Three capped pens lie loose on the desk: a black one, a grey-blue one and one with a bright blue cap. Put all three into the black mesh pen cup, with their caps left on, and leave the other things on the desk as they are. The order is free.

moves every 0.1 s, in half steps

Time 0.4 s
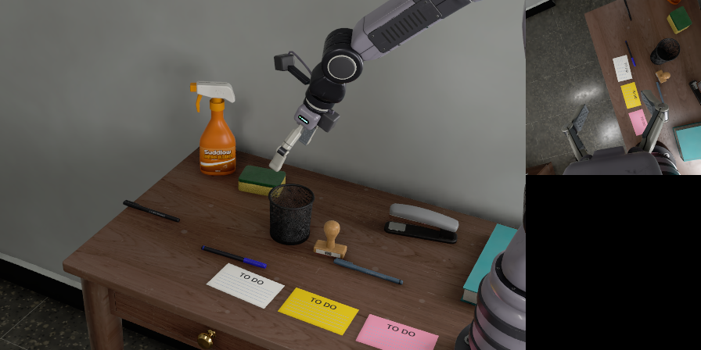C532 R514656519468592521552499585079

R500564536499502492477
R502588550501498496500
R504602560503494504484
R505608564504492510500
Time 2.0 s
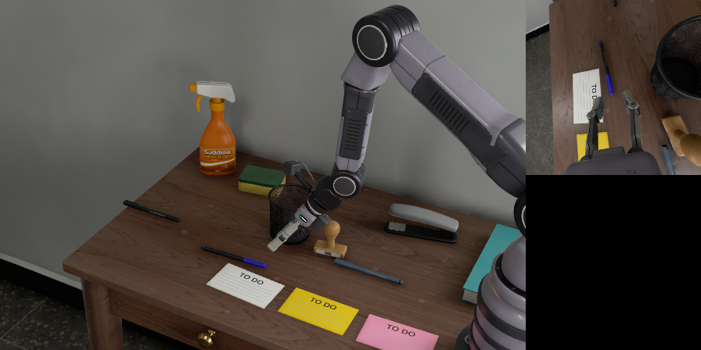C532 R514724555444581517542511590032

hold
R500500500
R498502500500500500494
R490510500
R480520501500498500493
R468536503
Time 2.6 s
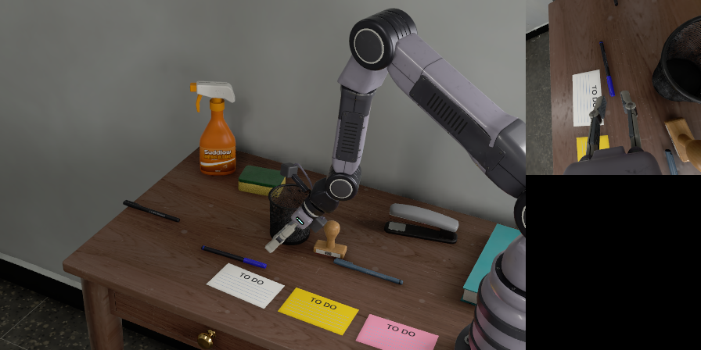C532 R511726555444581516542511590025

R462550502500500500500
R468548501
R478538502
R486524502
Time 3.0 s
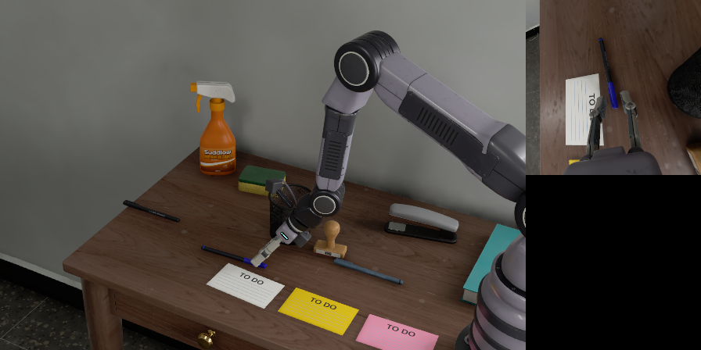C532 R505736555444581516542511590025

R492514501
hold
R498504500500500500475
hold
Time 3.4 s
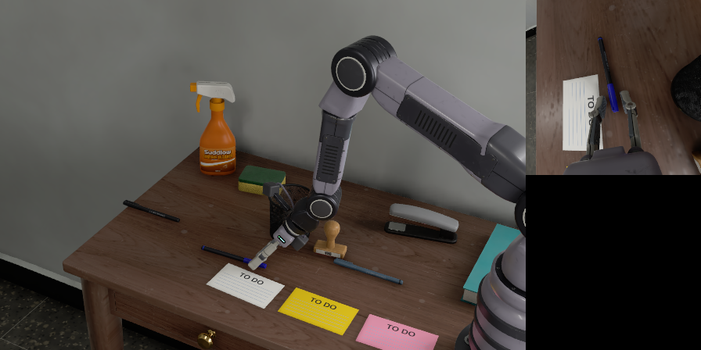C532 R504737556444581517542510590025

hold
hold
hold
R500504498
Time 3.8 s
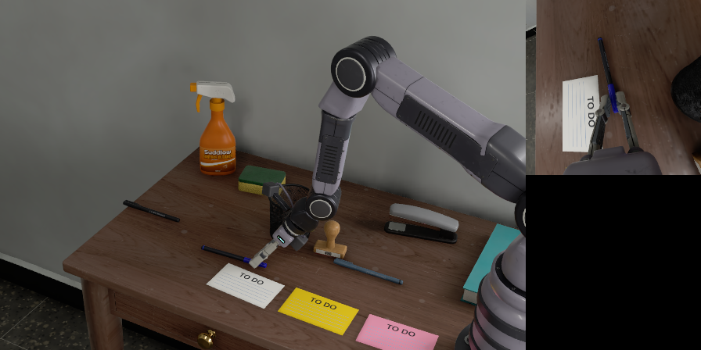C532 R504737556444581517542510590010

hold
hold
R500490498
R502472498498502500500
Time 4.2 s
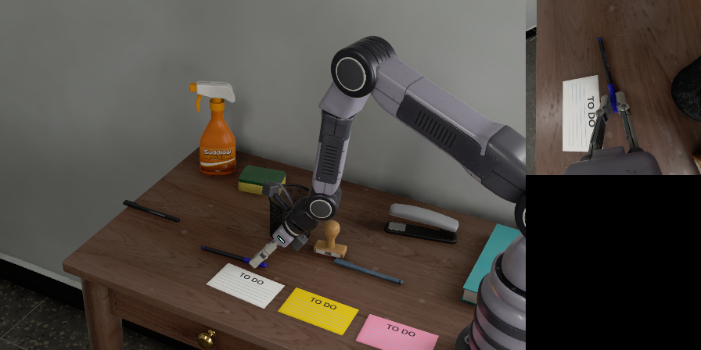C532 R504736556444581517542510590010

R502438502495508505500
R504416501486516511500
R507412503468530517500
R509422503453544524500
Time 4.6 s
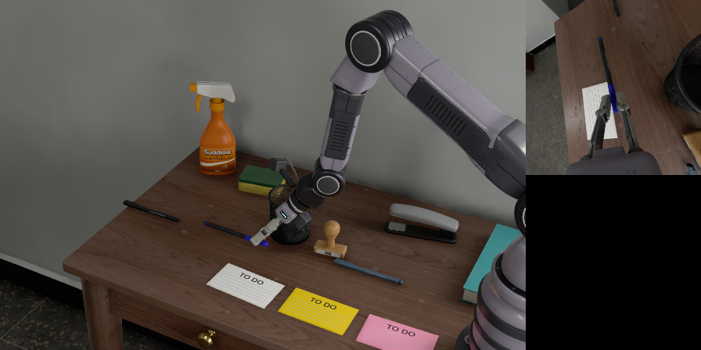C532 R505721556440579515551523583010

R509430505443550524500
R511436502437550523500
R513438504436550519500
R515440506436548515500
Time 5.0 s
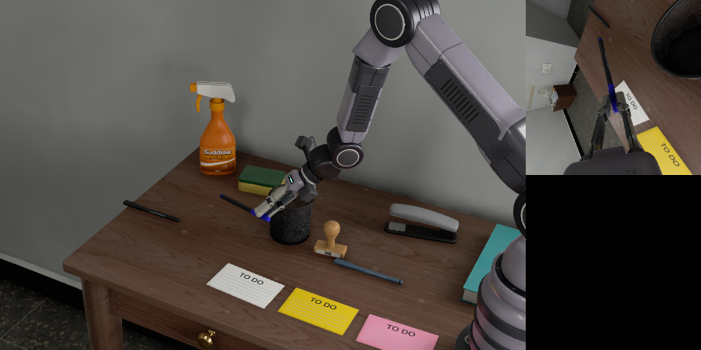C532 R507707556432573505568560542010

R515440506435546511500
R519440507434546507500
R524442508436544503500
R526444510435542501500
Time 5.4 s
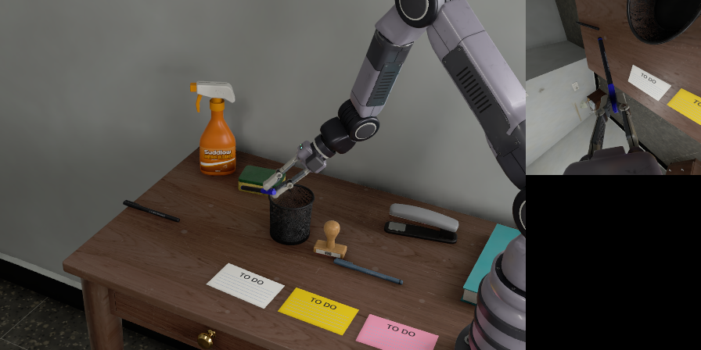C532 R511695558428569495569571488010

R530446511435544497500
R537452514436544492500
R550464518441544487500
R556478519449542484500
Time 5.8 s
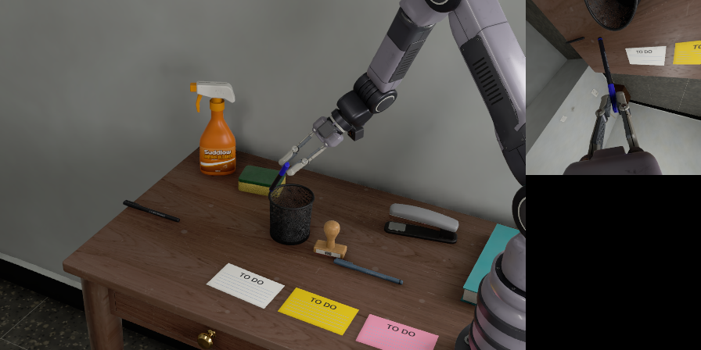C532 R519685561429569487561551439010

R547496516464530488500
R533508513481518493500
R517508507491508497500
R507504503
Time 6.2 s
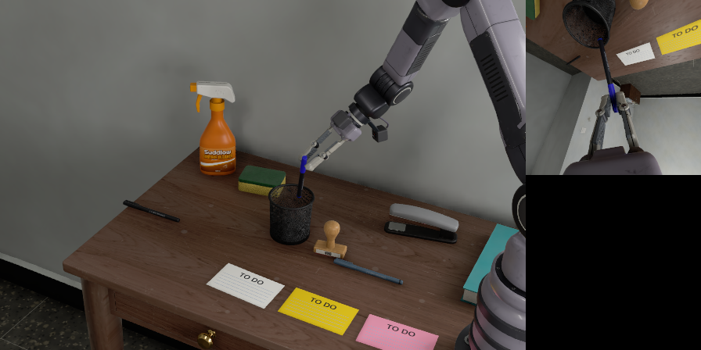C532 R526685564431571485553535423010

hold
hold
R501512504500500498500
R500530510
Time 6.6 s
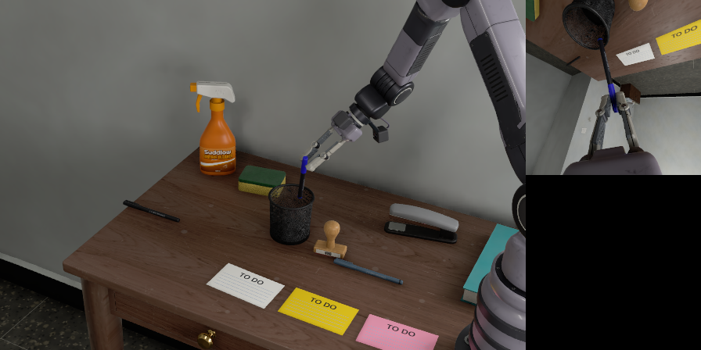C532 R527686564431571485553535423010

R500554522
R499572533
R500582536
R500578536
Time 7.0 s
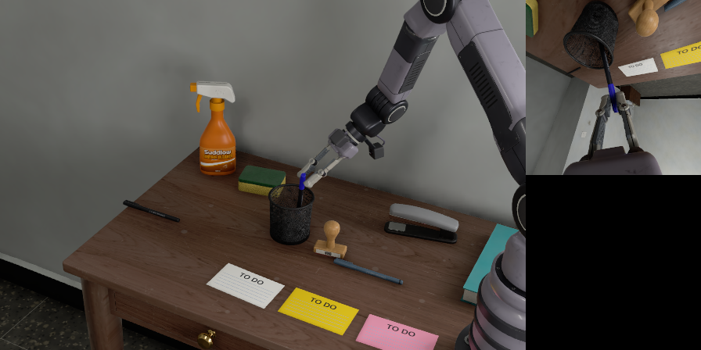C532 R526700570431571485553535422010

R501564530502500502500
R502546522
R500528514
R499516508
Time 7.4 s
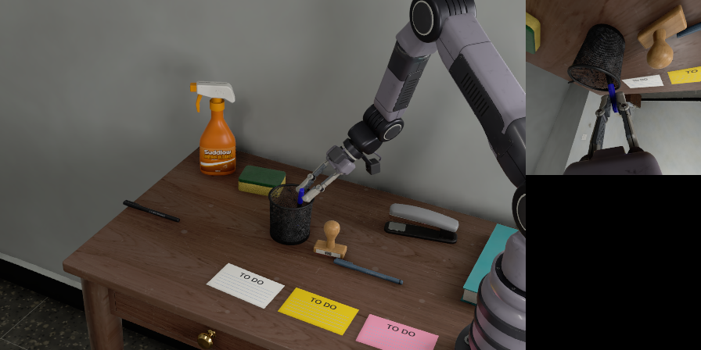C532 R527710575431571485553536423010

hold
R500502502
hold
hold
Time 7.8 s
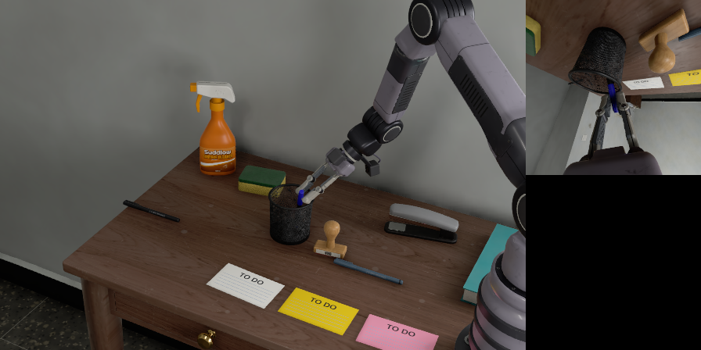C532 R527711575431571485553536423010

R500500500500500500515
hold
hold
hold
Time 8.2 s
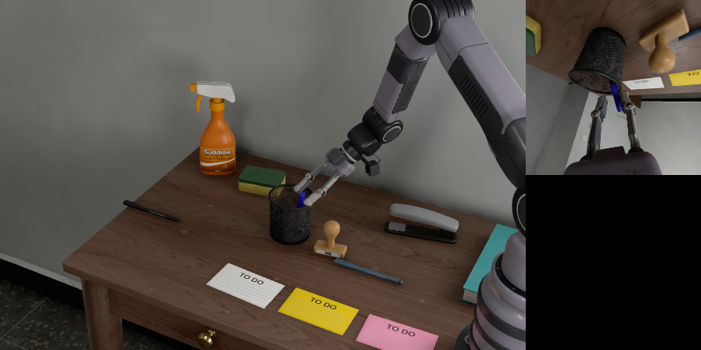C532 R527711575431571485553536423025

hold
hold
R500498500
R502486502
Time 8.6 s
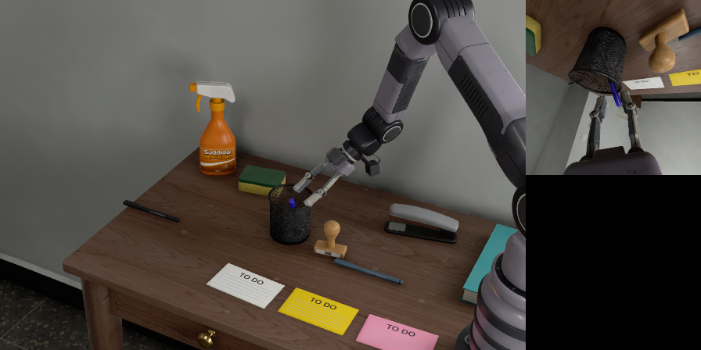C532 R527711575431571485553536423025

R503472504
R483454509512492502500
R460442515527480504500
R433452521549462500500
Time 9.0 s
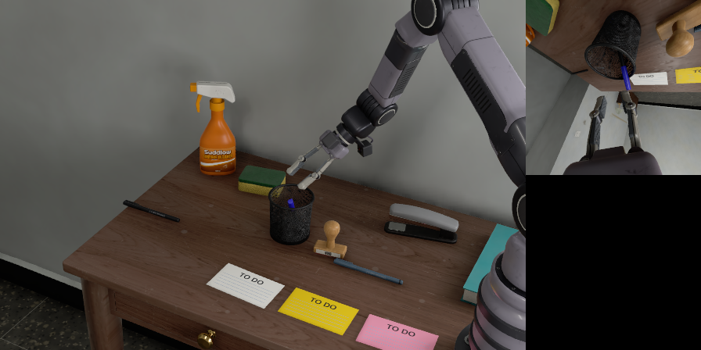C532 R521701578431571488559546434025

R414472522564448497503
R406492522572440496500
R406506522574438494503
R408516519574438492500
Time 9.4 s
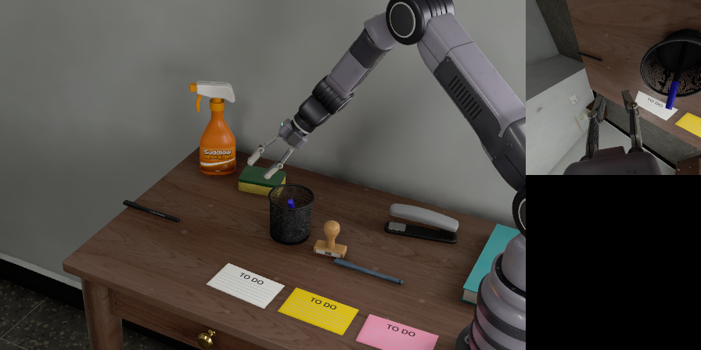C532 R500701583438578500578562502030

R408524519575436490500
R408534519575438490500
R410542519575438490503
R414554520575440486500
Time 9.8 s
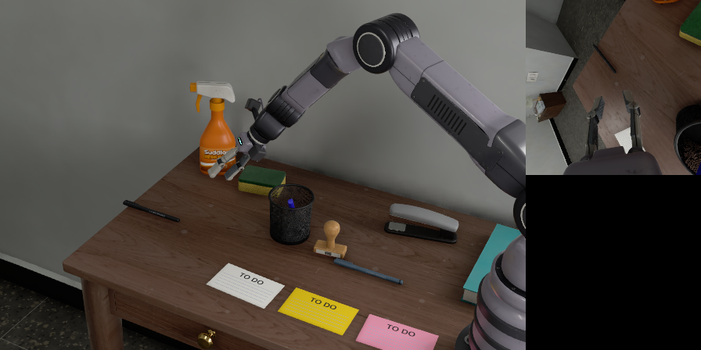C532 R483708586441580513569542559033

R420562519570444484500
R430572518561452488500
R446574515545466491500
R465562510526482496500
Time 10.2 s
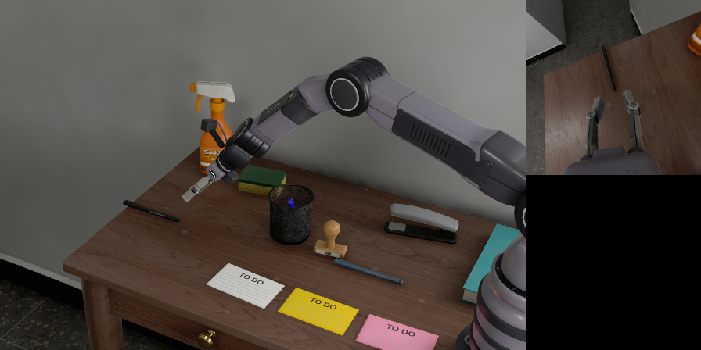C532 R470722589442577526548507587033

R483540507510492498500
R494520503
hold
hold
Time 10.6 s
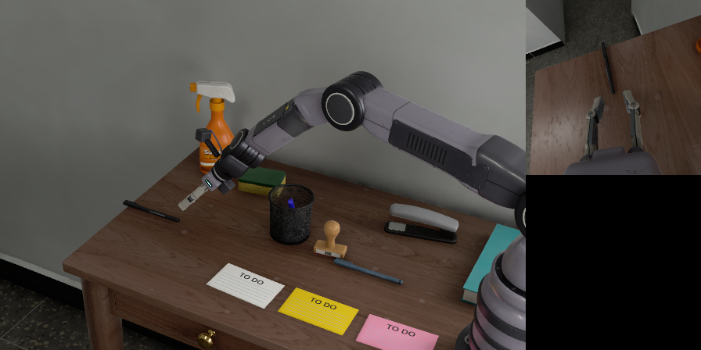C532 R469726590441577526546505588033

hold
R490508504500500502494
R481516505500500502493
R471528507502500500500
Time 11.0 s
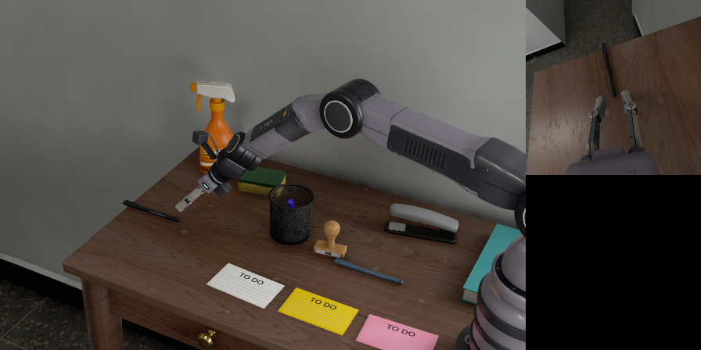C532 R466728591441576526546506589026

R467534510502500498500
R467540510502502498500
R473538509504502497500
R481530505
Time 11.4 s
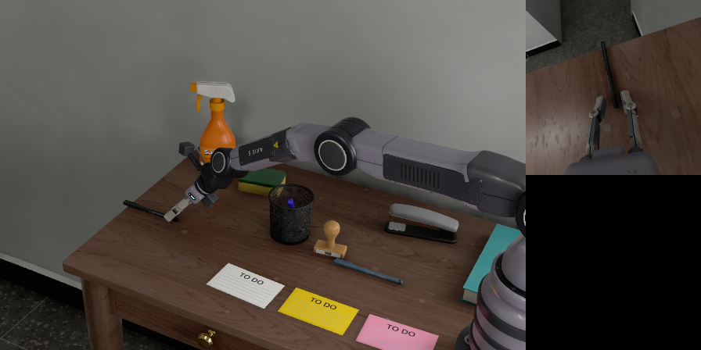C532 R460736592443577528547503588026

R490518504
R496508503
hold
hold
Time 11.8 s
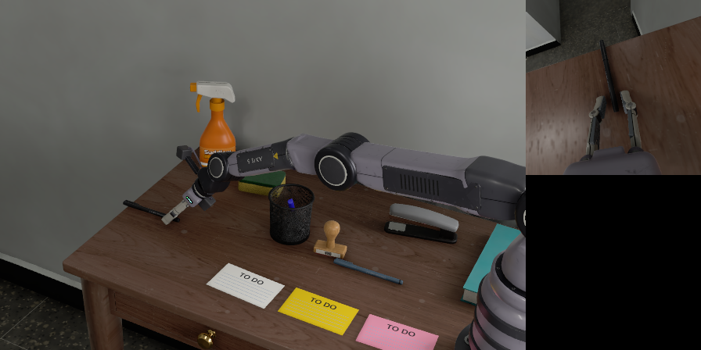C532 R459738593442577528547503588025

R500500500500500500475
hold
hold
hold
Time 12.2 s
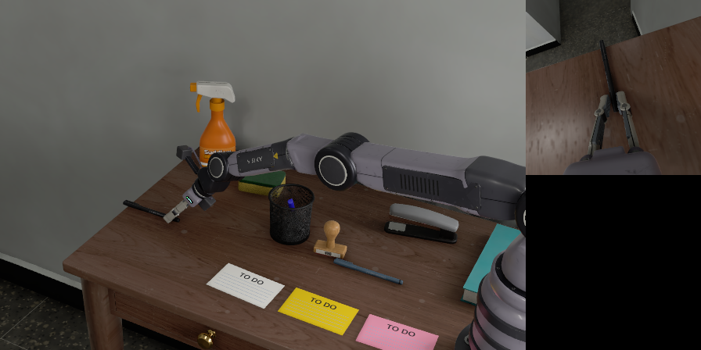C532 R459738593442577528547503588009

hold
hold
hold
hold
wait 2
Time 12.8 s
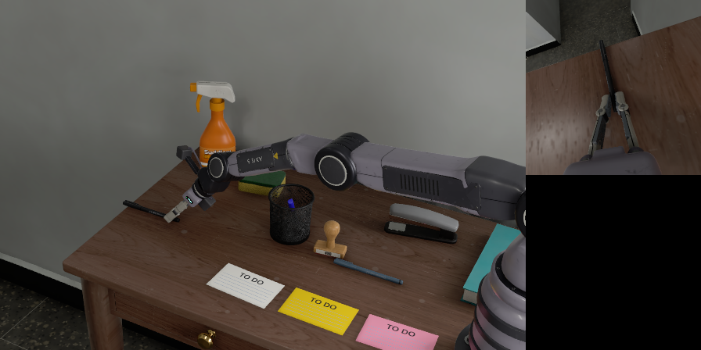C532 R459738593442577528547503588008

R500488500
R502470500498502500500
R508440497492506501500
R517418491482514503500
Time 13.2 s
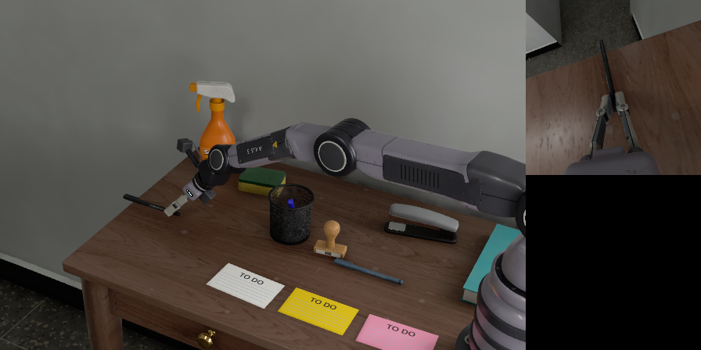C532 R460731593443577528548505587008

R526406488463534512500
R536406482445554521500
R541412479435566525500
R545422478435568525500
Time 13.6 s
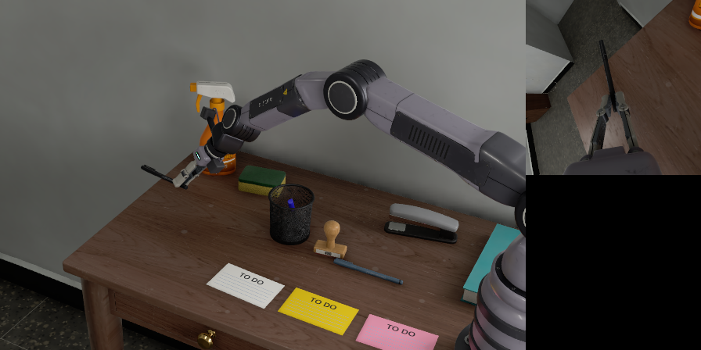C532 R466712589441578521571538559008

R551428475435570525500
R555432475435572525500
R557438474435572523500
R560442472435572523500
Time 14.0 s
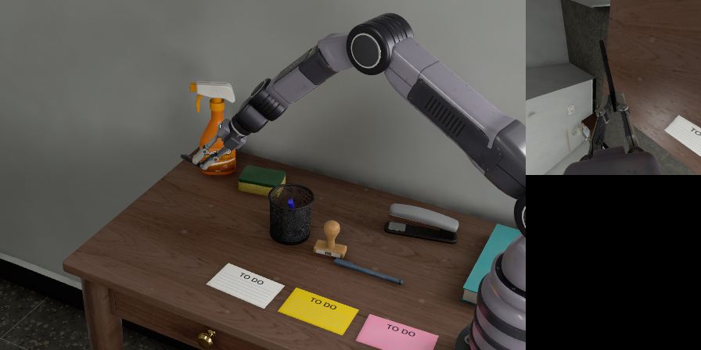C532 R477698584437576517576565494008

R563450467437572521500
R567454467438574520500
R571460466440574518500
R575468463442574518500
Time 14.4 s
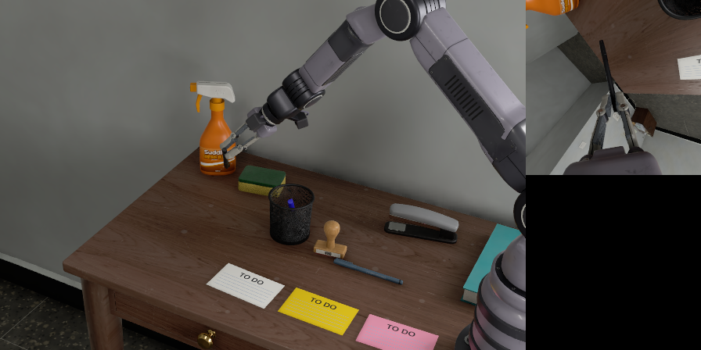C532 R493687576435574519540554426008

R579478463449564512500
R579486463459552507500
R562496469474530502500
R539502481486514498500
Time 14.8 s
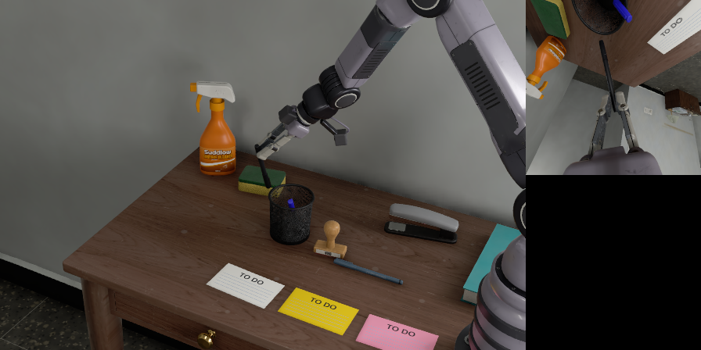C532 R507684570438576521511534407008

R519504491
hold
R500500500
hold
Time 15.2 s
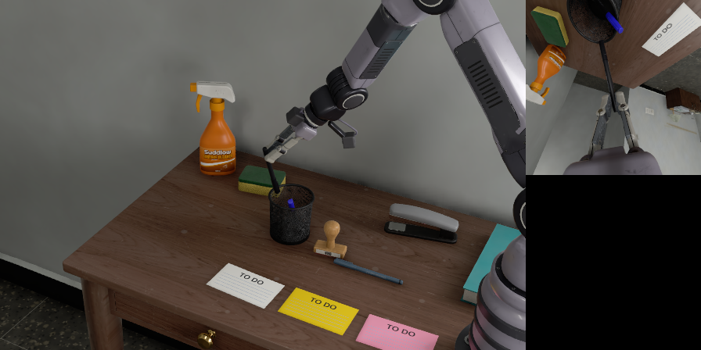C532 R509685569439577520510532406008

R500502500
R503512504
R505528507498500498500
R509554517
